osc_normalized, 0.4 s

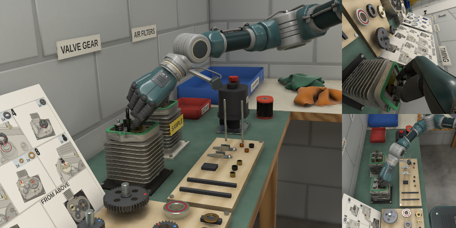R 600 -30 969, 58 4 -81, -1 100 4, 6, tips 16 31 124, 16 60 126, 7 45 63, -10 43 56, -22 42 51. Base. Camera 176 746 1240, 38 -88 -28, -92 -39 -5

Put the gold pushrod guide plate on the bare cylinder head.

[0.000, 0.000, 0.000, 0.000, 0.000, 0.000, 0.74, -0.003, -0.046, 0.002, -0.006, 0.046, 0.001, 0.000, -0.006, 0.010, 0.001, -0.002, 0.013, 0.000, 0.000, 0.000, 0.000, 0.000, 0.000]
